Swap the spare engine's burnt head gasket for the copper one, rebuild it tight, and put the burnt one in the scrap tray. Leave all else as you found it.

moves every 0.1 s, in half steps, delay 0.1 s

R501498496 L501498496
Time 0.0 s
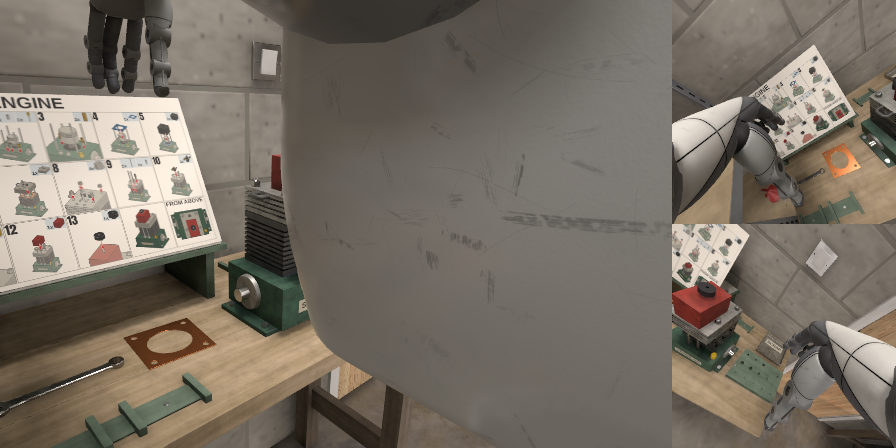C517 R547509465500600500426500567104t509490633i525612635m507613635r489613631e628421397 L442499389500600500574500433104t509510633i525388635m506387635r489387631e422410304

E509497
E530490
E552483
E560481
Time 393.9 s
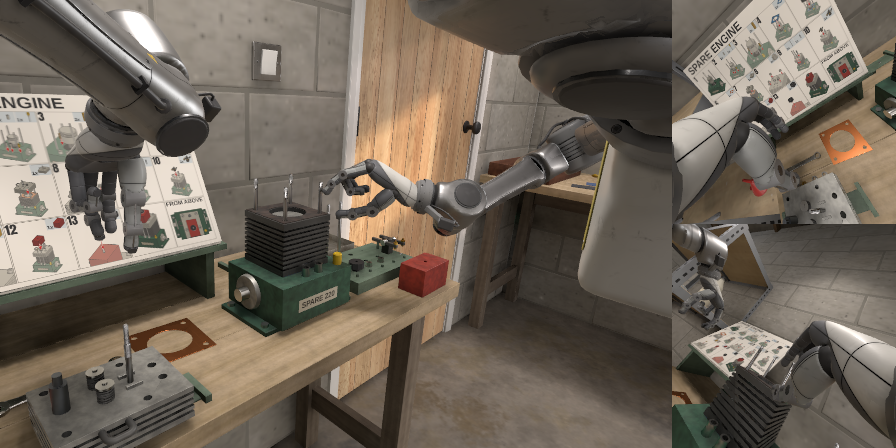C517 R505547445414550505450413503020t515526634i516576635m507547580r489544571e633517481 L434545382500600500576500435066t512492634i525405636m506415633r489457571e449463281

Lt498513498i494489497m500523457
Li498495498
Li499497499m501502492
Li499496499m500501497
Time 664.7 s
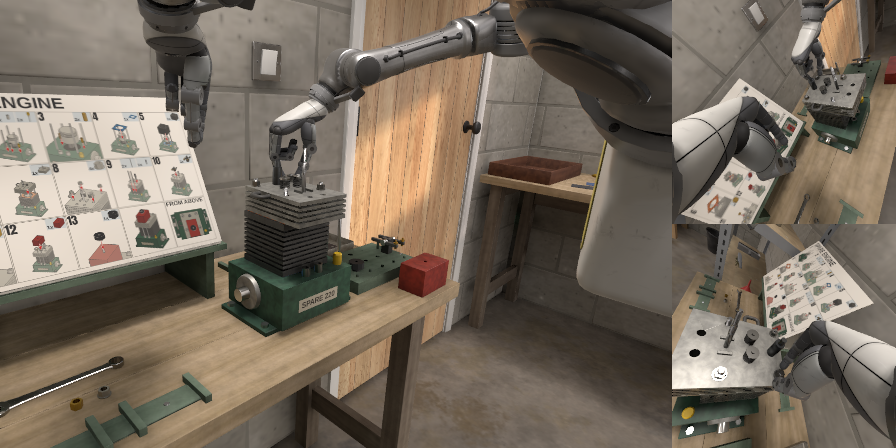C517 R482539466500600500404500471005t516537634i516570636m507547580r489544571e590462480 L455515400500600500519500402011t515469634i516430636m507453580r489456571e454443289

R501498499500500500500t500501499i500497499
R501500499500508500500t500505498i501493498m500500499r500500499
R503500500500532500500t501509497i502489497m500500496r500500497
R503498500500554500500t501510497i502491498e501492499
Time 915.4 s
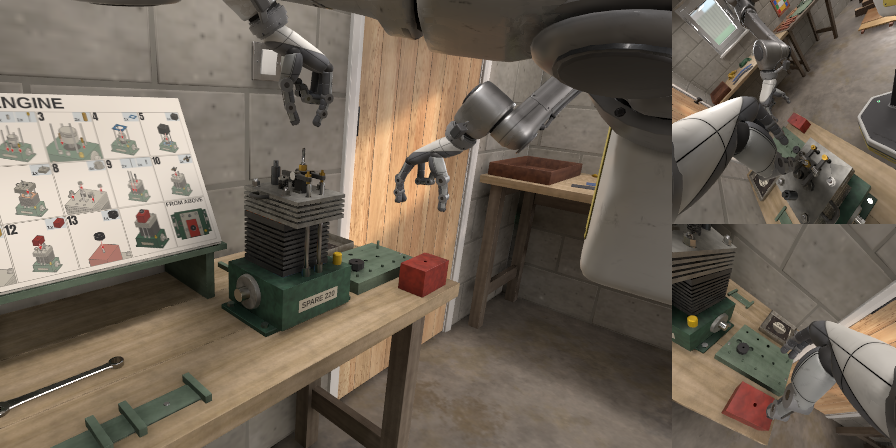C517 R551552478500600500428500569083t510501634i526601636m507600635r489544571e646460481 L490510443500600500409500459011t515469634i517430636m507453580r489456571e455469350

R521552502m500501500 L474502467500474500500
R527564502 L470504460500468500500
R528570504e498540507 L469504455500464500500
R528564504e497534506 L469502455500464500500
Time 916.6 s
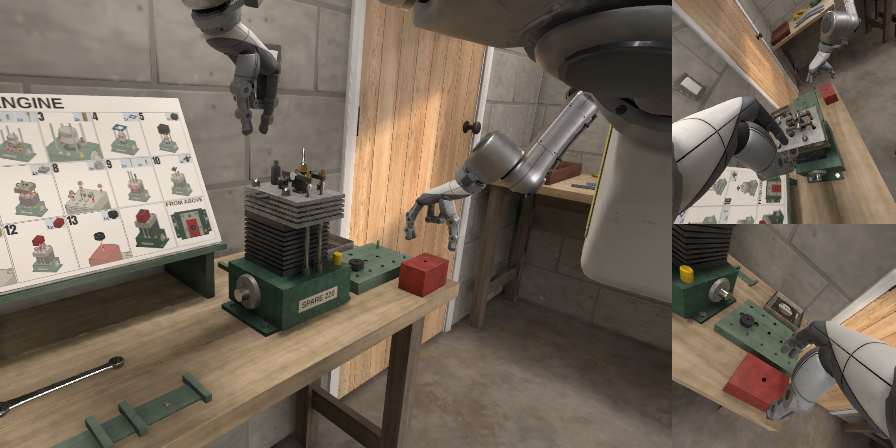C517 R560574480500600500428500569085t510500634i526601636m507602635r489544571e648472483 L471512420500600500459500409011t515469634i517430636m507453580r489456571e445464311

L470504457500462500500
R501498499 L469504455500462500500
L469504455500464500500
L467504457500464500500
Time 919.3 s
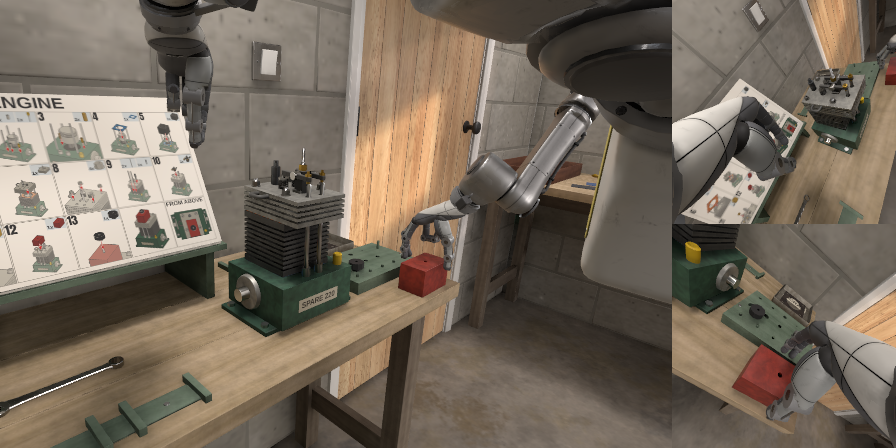C517 R558586478500600499427500569085t510500634i526601636m507602635r489544571e643481485 L455515400500600500519500402011t515469634i517430636m507453580r489456571e447462287

R500528497
R501524499
R501514499
hold
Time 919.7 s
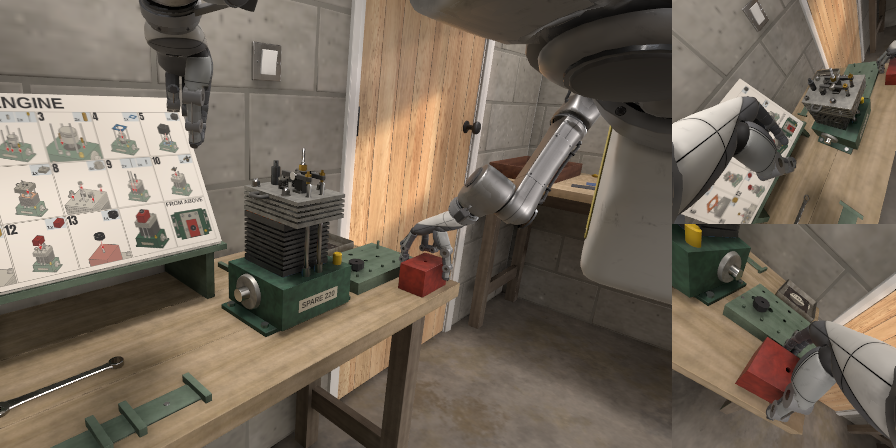C517 R558592478500600499427500569085t510500634i526601636m507602635r489544571e641485485 L455515400500600500519500402011t515469634i517430636m507453580r489456571e447462287

hold
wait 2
R501498499500502500500t500501500m500498500
R501498499500504500500t501504500i500496500m500495500
R500498497500500500500m500495500
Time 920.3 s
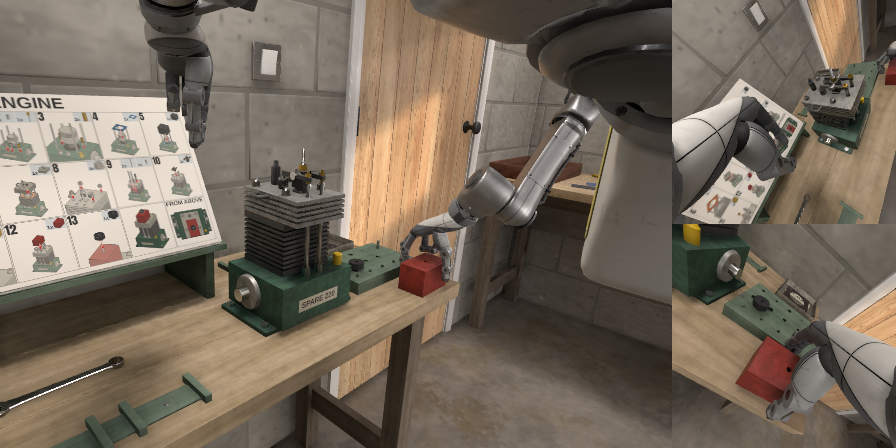C517 R558592478500600499428500569084t510501634i526601636m507601635r489544571e641485485 L455515400500600500520500402011t515469634i517430636m507453580r489456571e447462287

Rt501504500m500495500
R501498499t501504500i500496500m500495500
R501498499500502500500t501504500m500495500
Rt501504500i500496500m500495500
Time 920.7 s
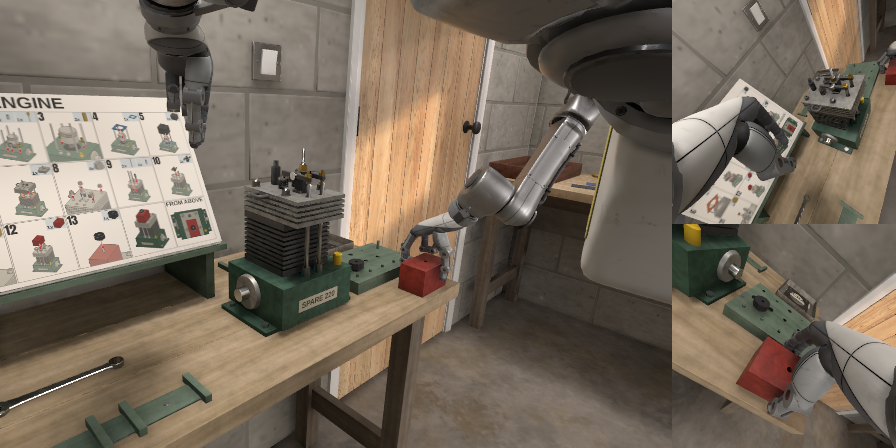C517 R558592478500600499428500569072t511506634i526596636m507594635r489544571e641485485 L455515400500600500519500402011t515469634i517430636m507453580r489456571e447462287

R501498499501498501500t501504500i500496500m500495500
Rt501504500i500496500m500495500
R501498499500498500500t501504500i500496500m500499500
Rt500499500i500496500m500501500
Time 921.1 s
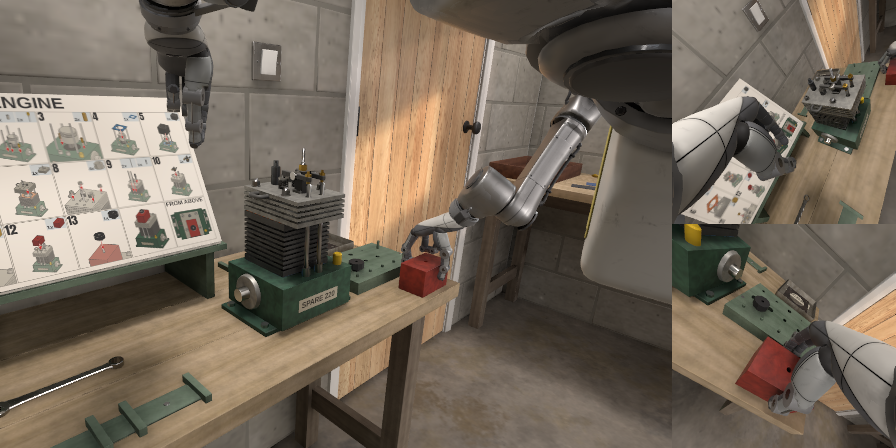C517 R558592478499600500427500569063t512511634i526591636m507589636r489544571e641486485 L455515400500600500519500402011t515469634i517430636m507453580r489456571e447462287

Rt500499500i500496500
Rt500501500i499500500m500499500
Rt501512500i499496500m500494499r500500499
Rt502523498i499490499m500489498r500500497
R499498499t502530495i499485498m500486497r500500497
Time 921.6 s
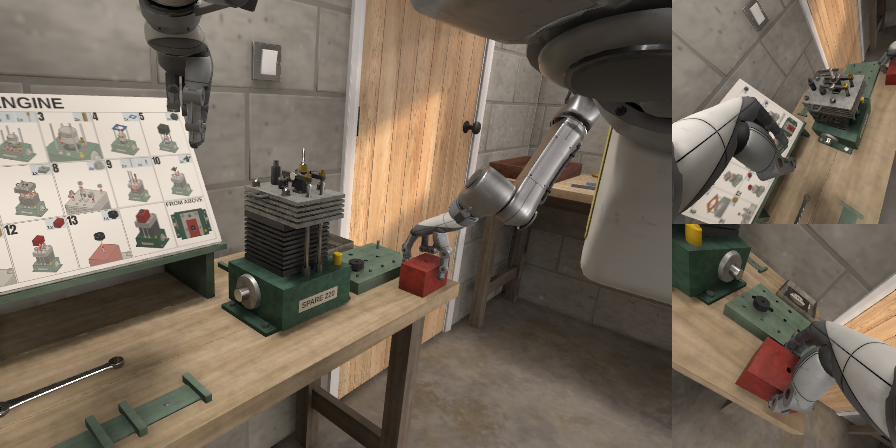C517 R558592478500600500427500568060t512512634i525588636m507588635r489544570e641485485 L455515400500600500519500402011t515469634i517430636m507453580r489456571e447462287

Rt502529495r500500497
Rt502530494i499484497m499484496r500500497
Rt502530494r500500497
R501498499t502530494i499484498r500500497
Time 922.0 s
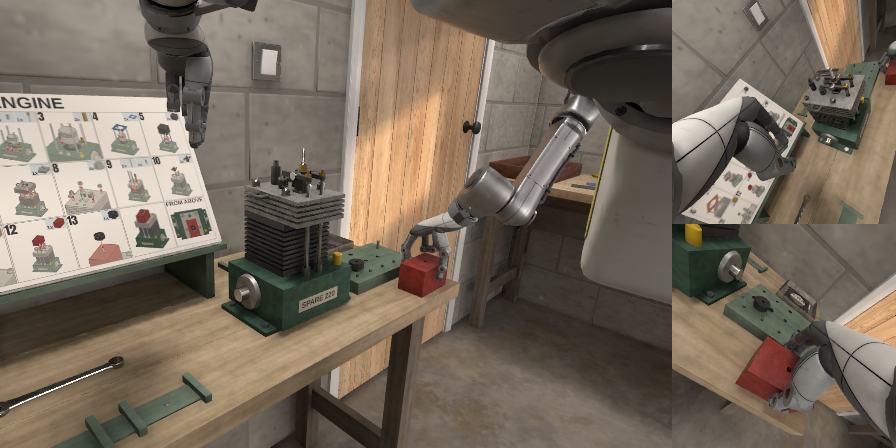C517 R558592478500600500427500568058t512513634i526587635m507588635r489544566e641485485 L455515400500600500519500402011t515469634i517430636m507453580r489456571e447462287

R501486499t502530494i499485498r500501497
R501464499t502530494r500501497
R501444499t502530494e509458497
R501430499t502530494r500501498e511450495
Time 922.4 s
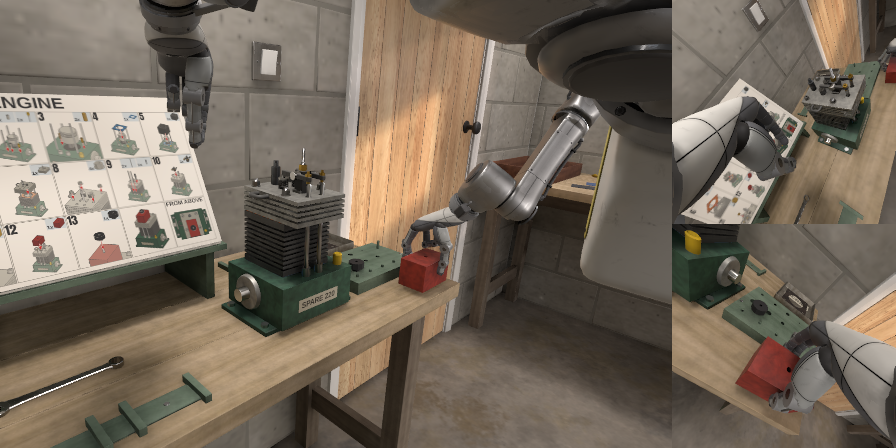C517 R558587478500600499427500568058t512513634i526587635m507588635r489545562e642483485 L455515401500600500519500402011t515469634i517430636m507453580r489456571e447462287

R500426497t502530495e516450493
R499424496t502530495r500501499e514450492
R497426497t502530494r500501499
R493428496t502530494
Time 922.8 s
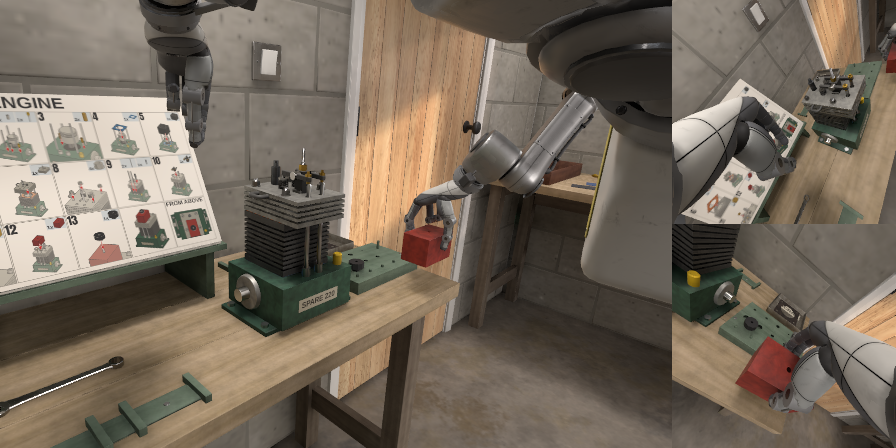C517 R558572478499600500427500568058t512513634i526587635m507588635r489546561e646473483 L455515400500600500520500402011t515469634i517430636m507453580r489456571e447462287

R490428493t502530494
R486428491t501530494
R483432491500494500500t501530494
R482440490500482500500t501530494e502462490
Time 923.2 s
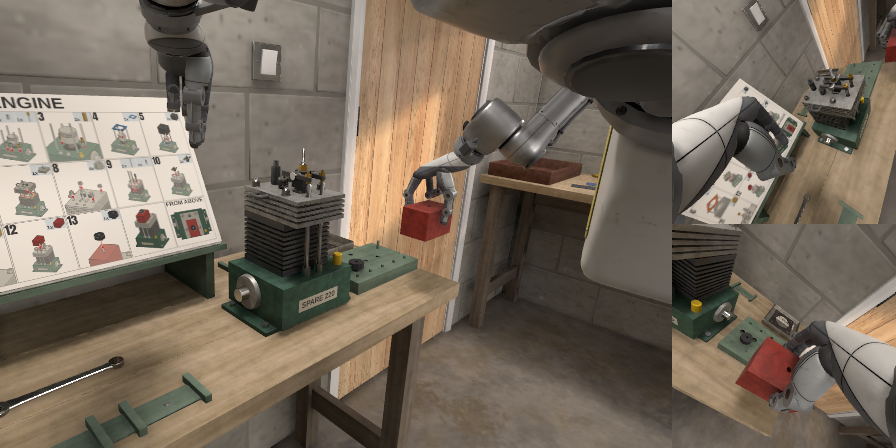C517 R555558477499600500427500568058t512513634i526587635m507588635r489546560e649464481 L455515400500600500519500402011t515469634i517430636m507453580r489456571e447462287

R481444488500472500500t501530494e500462489
R476440487501466499500t501530494
R471436484500464500500t501530494
R464434482500462500500t501530494
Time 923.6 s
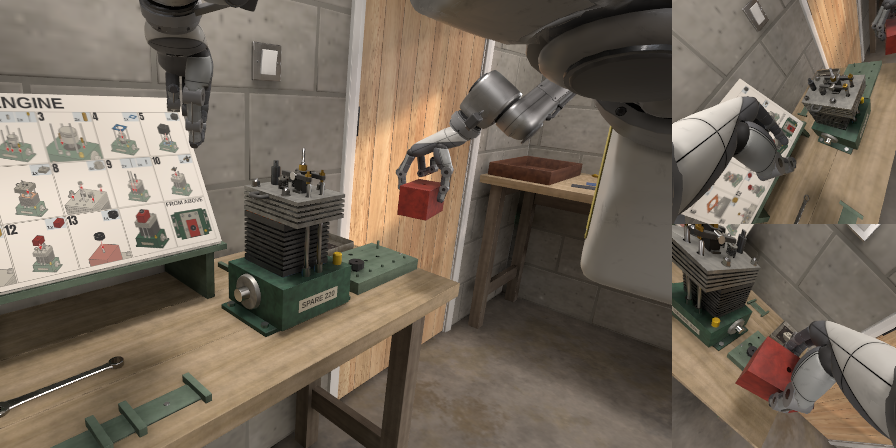C517 R550546475500600500414500551058t512513634i526587635m507588635r489546560e651456479 L455515401500600500519500402011t515469634i517430636m507453580r489456571e447462287

R460432480501464501500t501530494
R458432479501464501500t501530494
R460432478500464500500t501530494e468444489
R460430478500464500500t501530494e464440488
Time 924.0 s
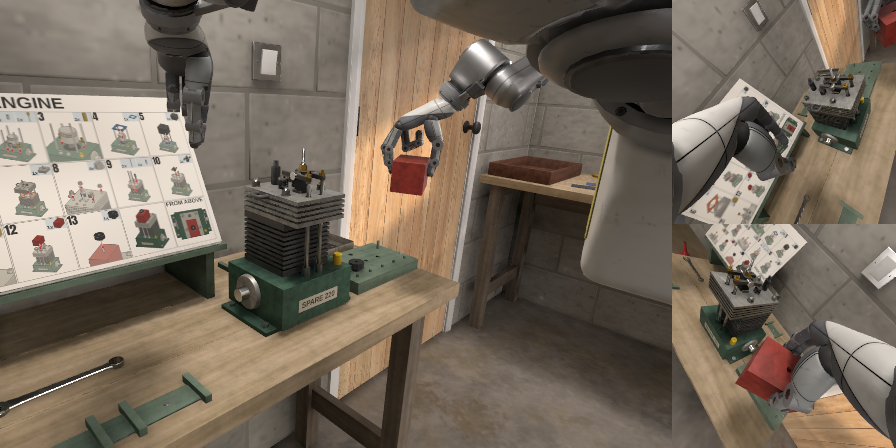C517 R542532471500600500404500526058t512513634i526587635m507588635r489546560e648448477 L455515400500600500520500402011t515469634i517430636m507453580r489456571e447462287

R457432478500464500500t501530494e463452491
R457440478500462500500t501530494e459458492
R458448476500462500500t501530494e451456489
R457452478500464500500t501530494e445456489
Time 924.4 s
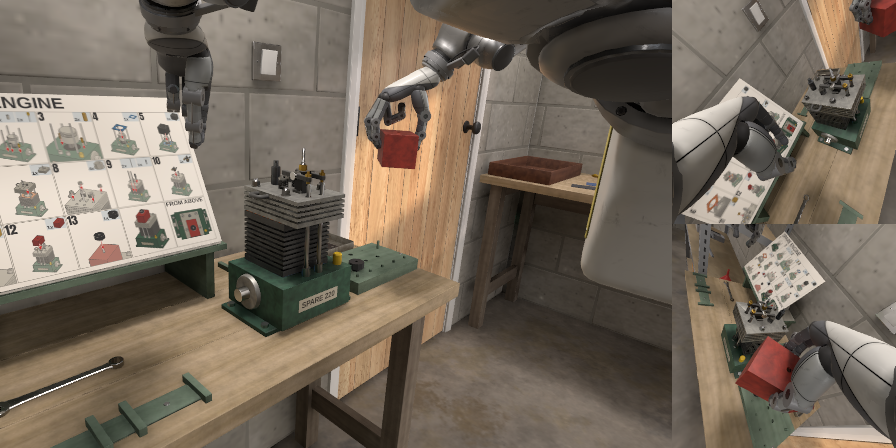C517 R532519467500600500400500499058t512513634i526587635m507588635r489546560e641437475 L455515400500600500520500402011t515469634i517430636m507453580r489456571e447462287

R454458475500466500500t501530494e439468494
R446462469500466500500t501530494m500485497
R442470464500466500500t501530494
R437478463500466500500t501530494
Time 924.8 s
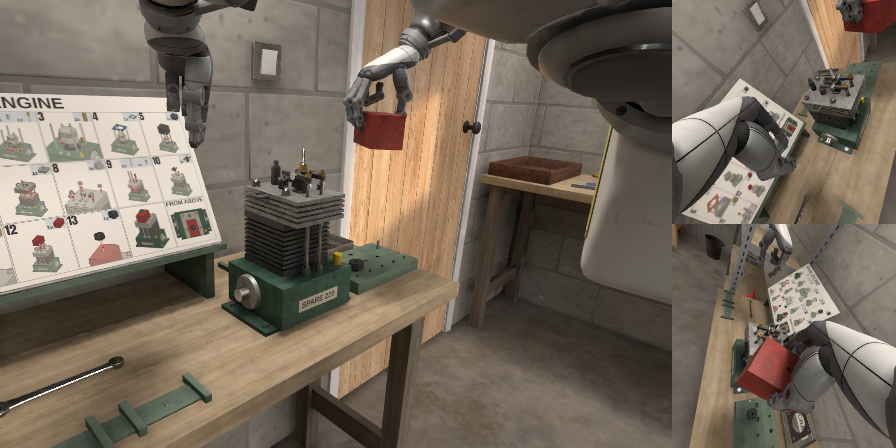C517 R521511461500600500404500474058t512513634i526587635m507588635r489546560e630430473 L455515400500600500520500402011t515469634i517430636m507453580r489456571e447462287

R433484461500466500500t501530494m499485497
R432490460500466500500t501530494e412520509
R433496459500466500500t501530494e412524506
R433498459499468501500t501530494e411532505
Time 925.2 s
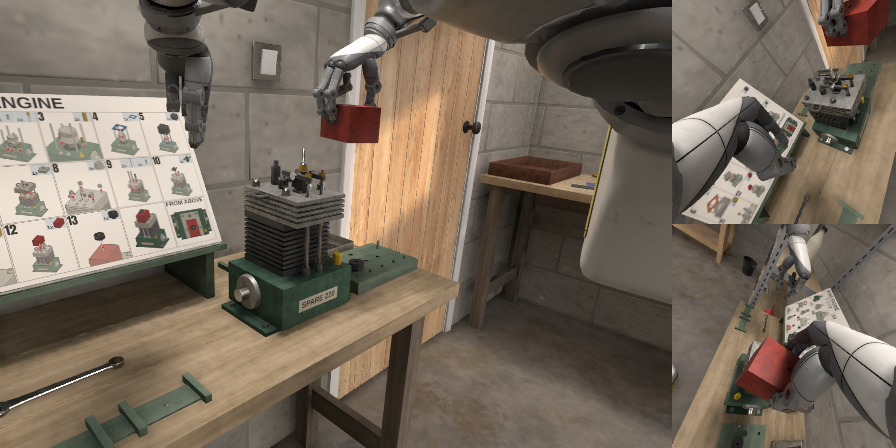C517 R507508453500600500413500450058t512513634i526587635m507588635r489546560e614433475 L455515400500600500519500402011t515469634i517430636m507453580r489456571e447462287

R436498461499468501500t501530494e414536502
R442498464500470500500t501530494
R454504472501476501500t501530494
R471510481500484503500t501530494
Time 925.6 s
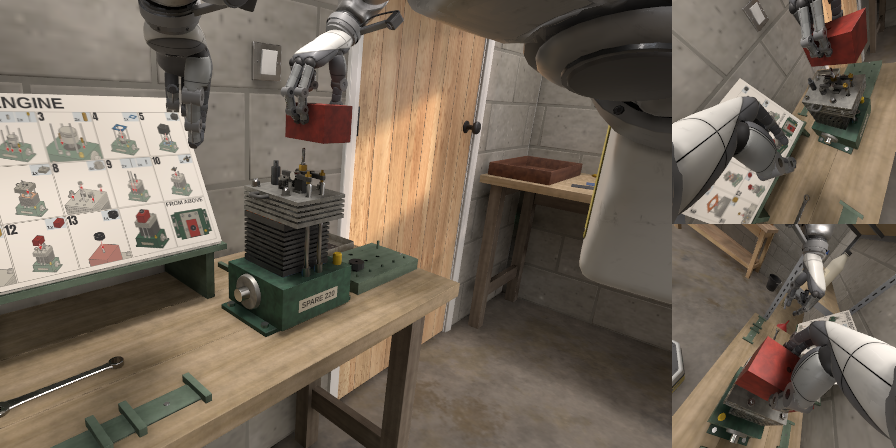C517 R493509445501600500427500432058t512513634i526587635m507588635r489546560e596439475 L455515400500600500520500402011t515469634i517430636m507453580r489456571e447462287

R486516488499492501500t501530494
R496524496t501530494
R501530499t501530494
R503532500t501530494e490514501
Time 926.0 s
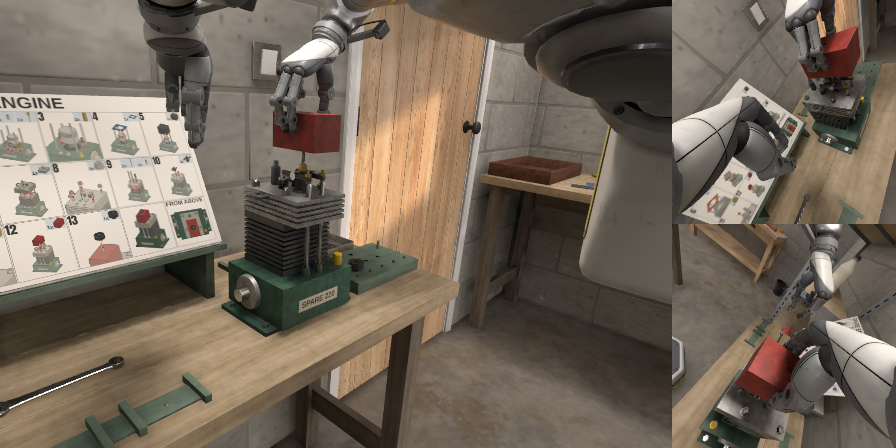C517 R490513443500600499431500428058t512513634i526587635m507588635r489546560e590444475 L455515400500600500519500402011t515469634i517430636m507453580r489456571e447462287

R503524500t501530494
R501508499t501530494
Rt501530494
Rt501530494
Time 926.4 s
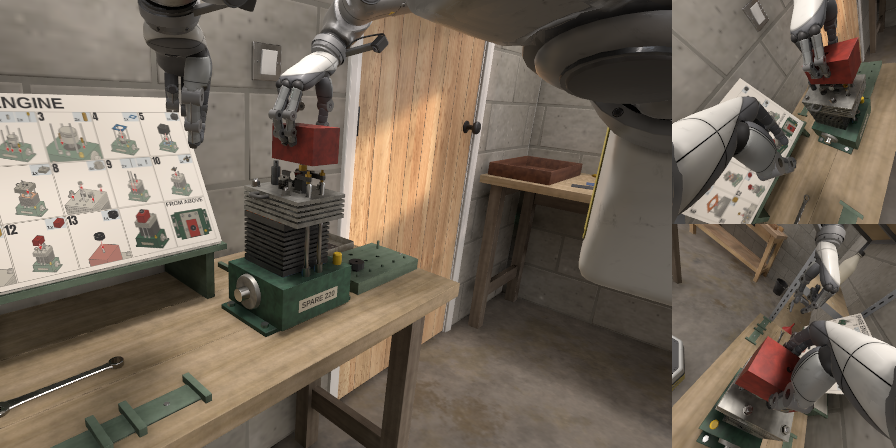C517 R489518443500600499431499428058t512513634i526587635m507588635r489546560e589445475 L455515400500600500520500402011t515469634i517430636m507453580r489456571e447462287

Rt501530494
Rt501530494
Rt501530494
Rt501530494
Rt501530494
Rt501530494
Rt501530494
R506498500t501530494
Rt501530494
Rt501530494
Rt501530494
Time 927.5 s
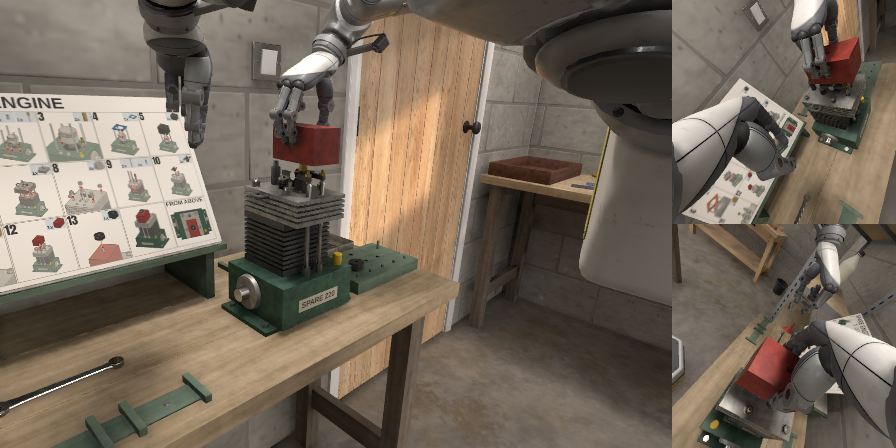C517 R490518443500600499431499428058t512513634i526587635m507588635r489546560e589445476 L455515400500600500519500402011t515469634i517430636m507453580r489456571e447462287

Rt501530494
Rt501530494
R501504499t501530494
R500512500499500499500t501530494
R500518500t501530494
R500522500499502499500t501530494
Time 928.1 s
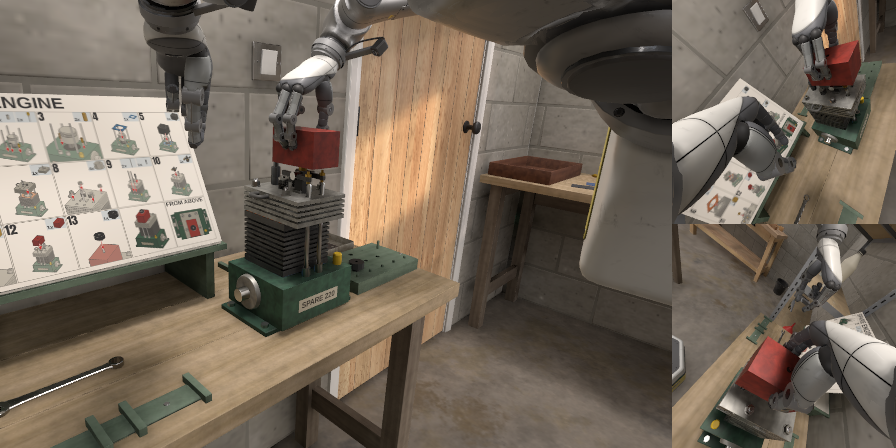C517 R489520443501600498431500428058t512513634i526587635m507588635r489546560e588446476 L455515400500600500519500402011t515469634i517430636m507453580r489456571e447462287

R501524499t501530494
R501524499t501530494
R503514500501500501500t501530494
Rt501530494
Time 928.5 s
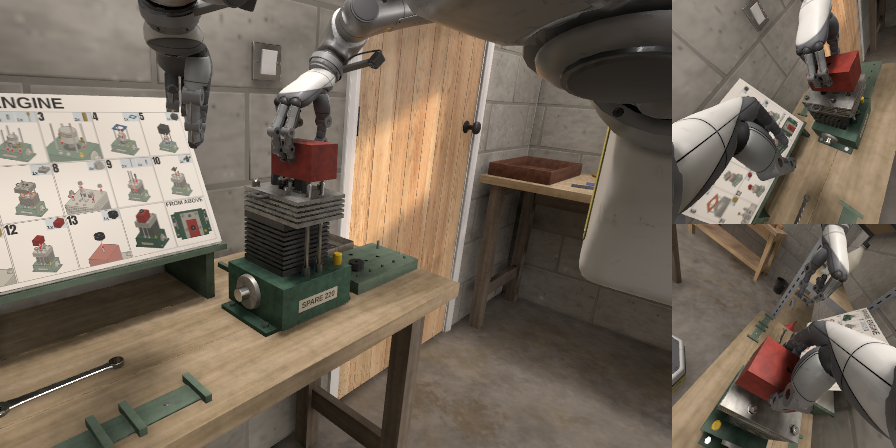C517 R489525443502600498430500428058t512513634i526587635m507588635r489546560e587449476 L455515400500600500519500402011t515469634i517430636m507453580r489456571e447462287

Rt501530494
Rt501530494
Rt501530494
R503502500t501530494
R503508500t501530494
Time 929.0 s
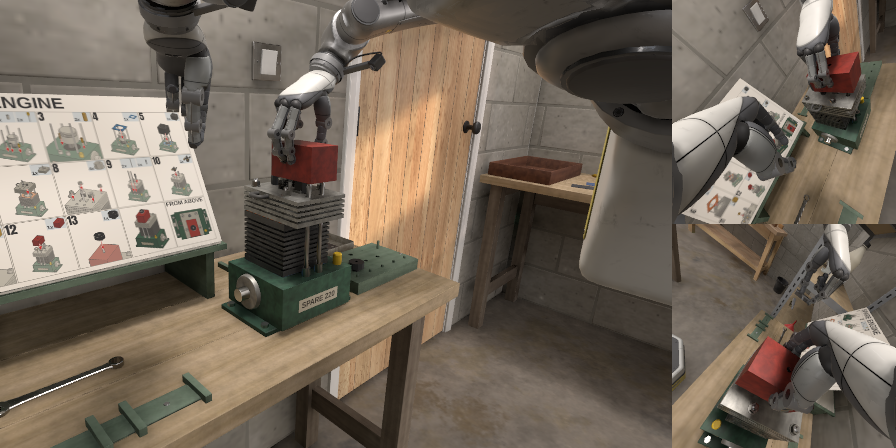C517 R489526443501600499430500428058t512513634i526587635m507588635r489546560e587449476 L455515400500600500519500402011t515469634i517430636m507453580r489456571e447462286

R503510497t501530494
R503506497t501530494
R503504500t501530494
R503502500t501530494
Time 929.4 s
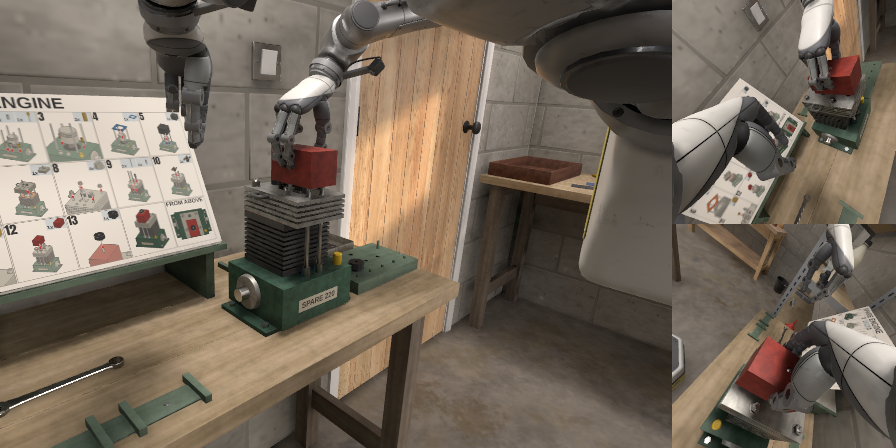C517 R489528443501600498430500428058t512513634i526587635m507588635r489546560e587450477 L455515400500600500519500402011t515469634i517430636m507453580r489456571e447462287

Rt501530494
Rt501530494
Rt501530494
Rt501530494
Rt501530494
Rt501530494
Rt501530494
R504506499t501530494e490502498
R504512499t501530494
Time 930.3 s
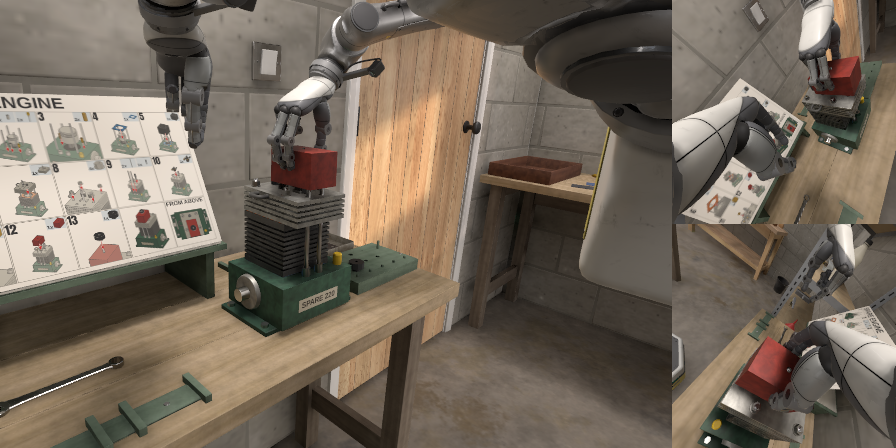C517 R489528443501600498430500428058t512513634i526587635m507588635r489546560e587451477 L455515400500600500519500402011t515469634i517430636m507453580r489456571e447462287

R503514500t501530494
R501512499t501530494
R501510499t501530494
R504508499t501530494
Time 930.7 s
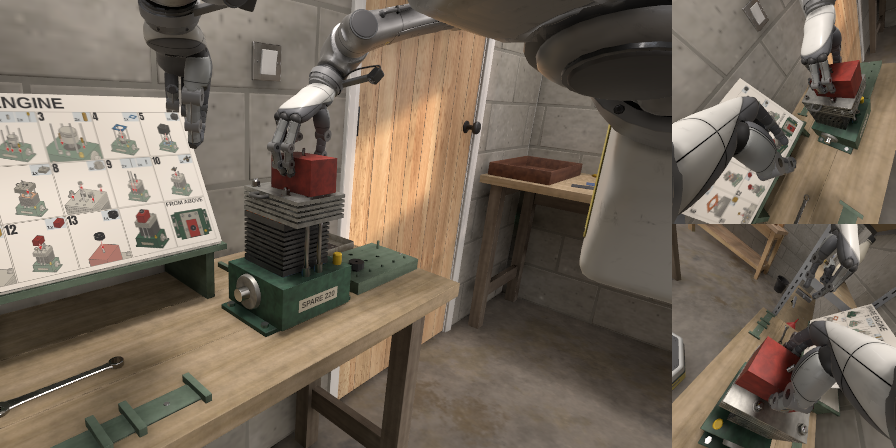C517 R489531443501600498430500428058t512513634i526587635m507588635r489546560e586452477 L455515400500600500519500402011t515469634i517430636m507453580r489456571e447462287

Rt501530494
Rt501530494
R503502500t501530494
Rt501530494
R503498500t501530494
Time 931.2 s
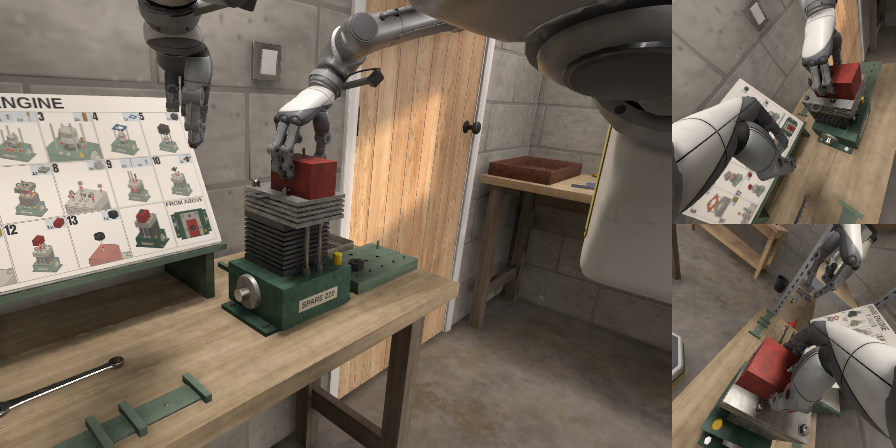C517 R489532443501600499430500428058t512513634i526587635m507588635r489546560e586452477 L455515400500600500519500402011t515469634i517430636m507453580r489456571e447462287

Rt501530494
Rt501530494
Rt501530494
Rt501530494
Rt501530494
Rt501530494
Rt501530494
Rt501528495
Rt500514499i499493500m500493499
Rt500499500i500501500m500500501
Rm500501500
hold
Rt500500499i500501500m500501500
Rt500499500i500501500m500501500
Rt499495500i500505500m500505500r500499501
Rt499493500i500508500m500508500r500498505
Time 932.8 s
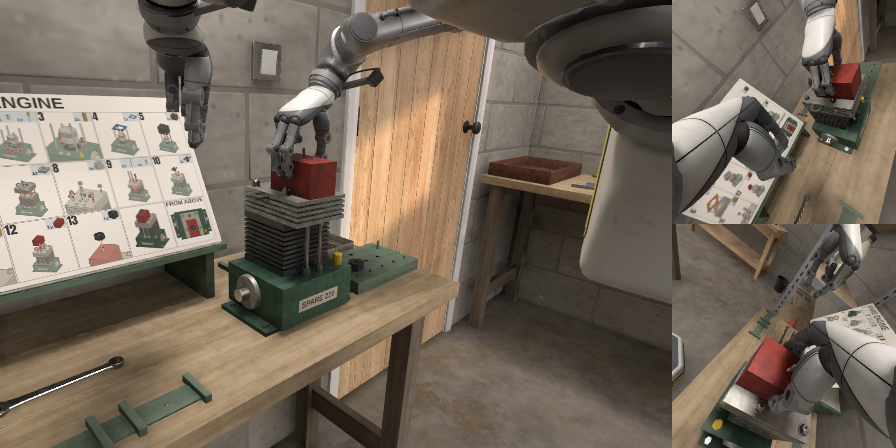C517 R489532443501600499430500428063t512511633i526590635m508590636r489546560e586452477 L455515400500600500519500402011t515469634i517430636m507453580r489456571e447462287

Rt499492500i500510500m499510500r500499507
Rt499492500i500509500m499509500r500499506
Rt499495500i499505500m499505500r500499506
hold
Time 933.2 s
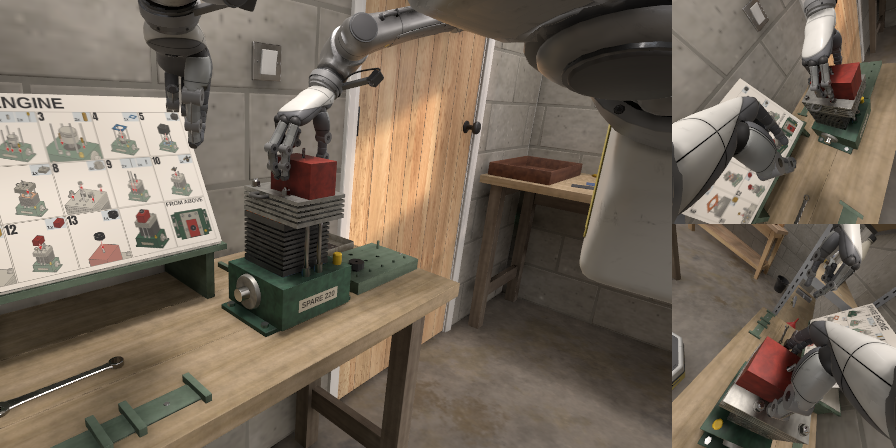C517 R489532443501600498430500428084t511501634i526601635m507601636r489545567e586452477 L455515400500600500519500402011t515469634i517430636m507453580r489456571e447462287

hold
Rr500500501
hold
R503502500500502500500
hold
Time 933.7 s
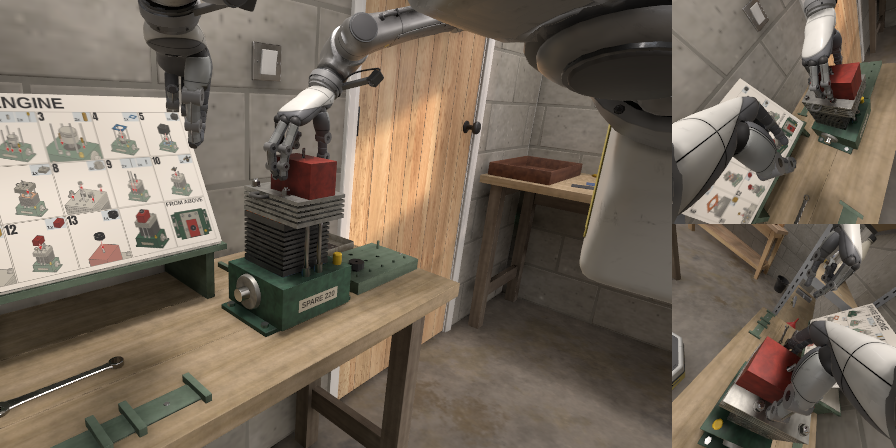C517 R489532443501600498430500429088t510499634i525603635m506603636r489544571e586452477 L455515400500600500519500402011t515469634i517430636m507453580r489456571e447462287

R504500499500500500500
R504488499500498500500
R504468499
R503450500
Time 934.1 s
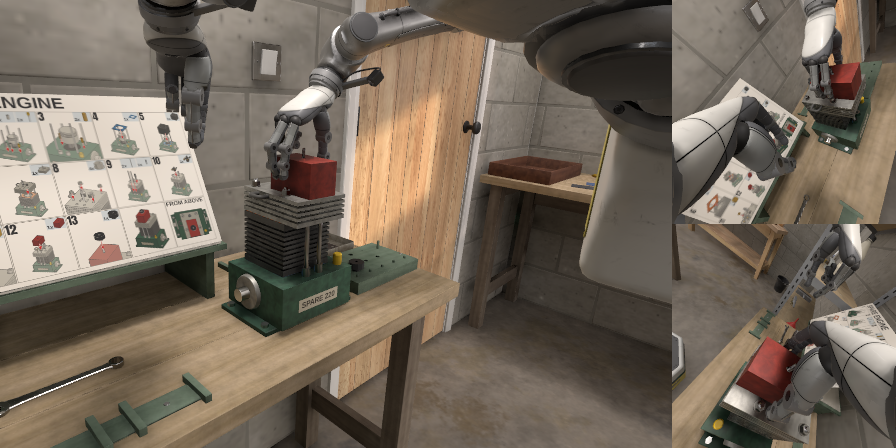C517 R489531443502600498430500428088t510499634i525603635m506603636r489544571e586452477 L455515400500600500519500402011t515469634i517430636m507453580r489456571e447462287

R501442499t500501500
R508432506t501505500i500496500m500497499e509474495
R518420516500498500500t501508500i500493500m500493499e521470496
R537432534500496500500t502510500i500491500m500491500e538482505
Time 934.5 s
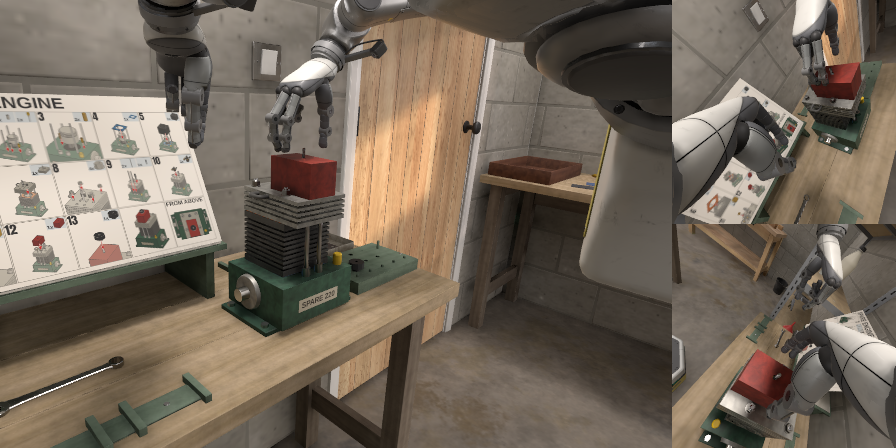C517 R490518444501600499430500428082t511502634i525600635m506601635r489544571e588447476 L455515400501600500519500402011t515469634i517430636m507453580r489456571e447462287

R559462557501492501500t502510500i500490500m500490500e555504517
R574488573501490501500t502510500i500490500m500490500e563516523
R577506579501490501500t502510500i500489500m500489500e563524523
R569530573t500501500i501500500m501500500e550532521
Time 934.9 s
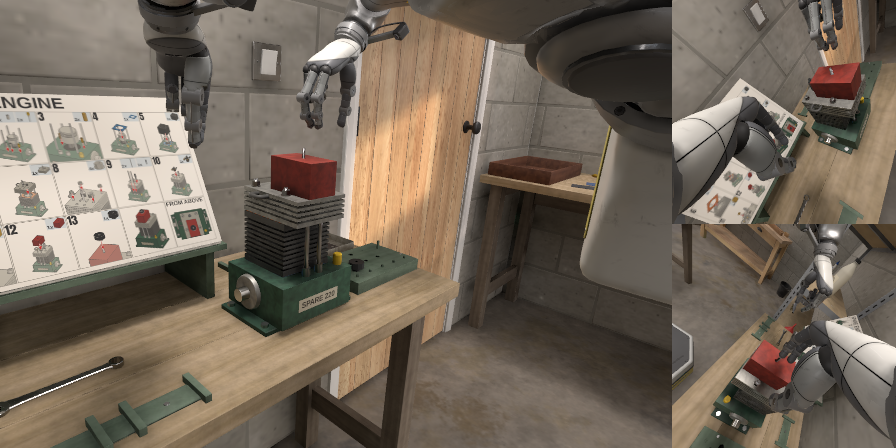C517 R502511456499600500434499425056t513515634i525587635m506588635r489544571e600445479 L455515400500600501519500402011t515469634i517430636m507453580r489456571e447462287

R556558562501502499500t500508500i500497500m500497500r500500499e539536518
R538580546501508499500t500499500m500498500r500500501e524542516
R525594535500512500500t500502500i500495500m500495500r500500501e508544514
R516602529500514500500t500504500m500498500r500500501e500542511
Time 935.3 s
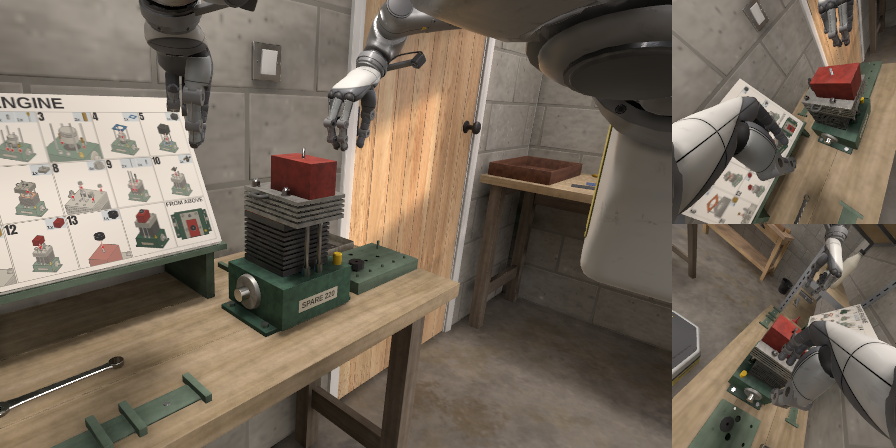C517 R512524469500600500433500426048t513519634i525583636m507584635r489544571e611452483 L455515400500600500520500402011t515469634i517430636m507453580r489456571e447462287

R513602526500514500500t501516498i500493499m500494499r500500497
R514602523500512500500t500501500i500499500m500499500r500500499
R514600523500512500500r500500501e490552510
R514602523501514501500e490546507
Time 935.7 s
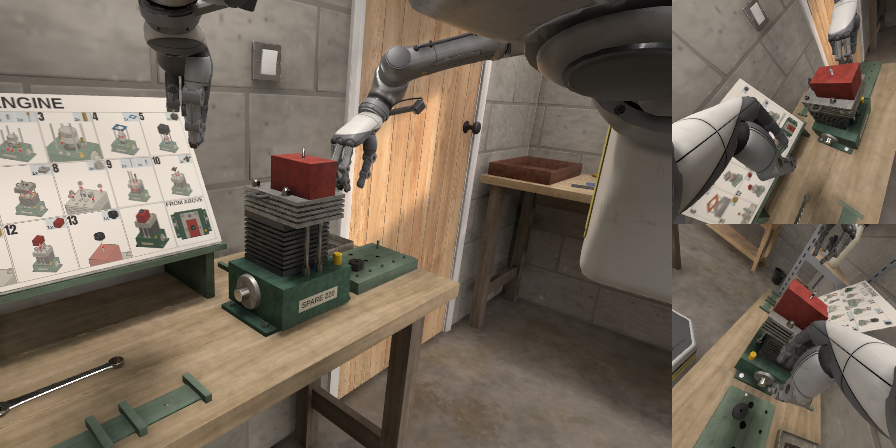C517 R514546474500600499426500433037t515526633i526579635m507580635r489544570e612461485 L455515400500600500519500402011t515469634i517430636m507453580r489456571e447462287

R514602523501514501500r500500501
R511598523503512500500
R511594523501512501500
R511578517501510501500e490546501
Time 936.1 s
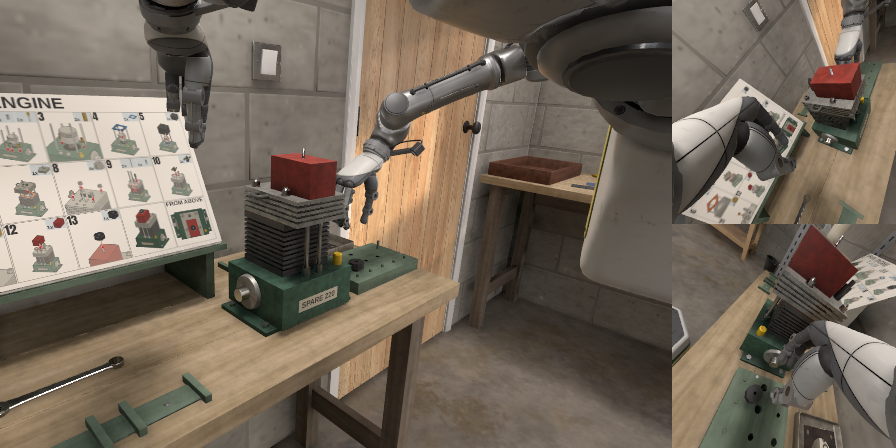C517 R516568480500600499420500440043t514522634i526580636m507581635r489544572e610472486 L455515400500600500519500402011t515469634i517430636m507453580r489456571e447462287

R508558512501508501500e489534500
R504532507e489522500
R504512502
hold
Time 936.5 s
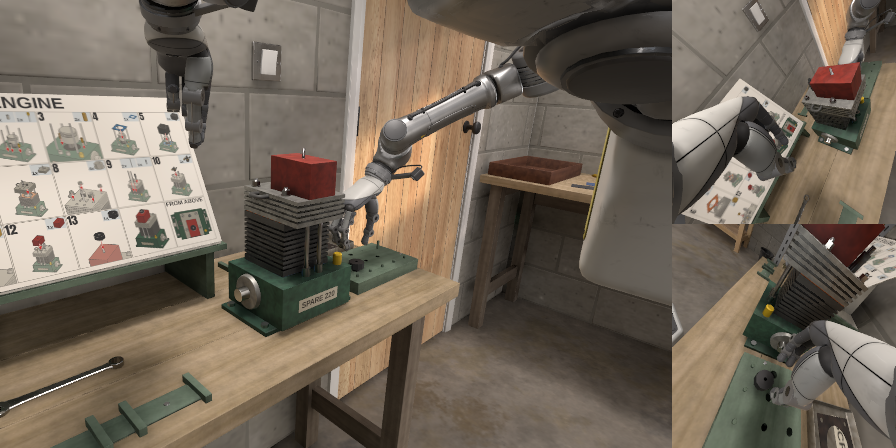C517 R518579482500600499417500444043t514521634i526580636m507581635r489544572e609479487 L455515400500600500520500402011t515469634i517430636m507453580r489456571e447462287

hold
hold
L501498499
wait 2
R499498499
hold
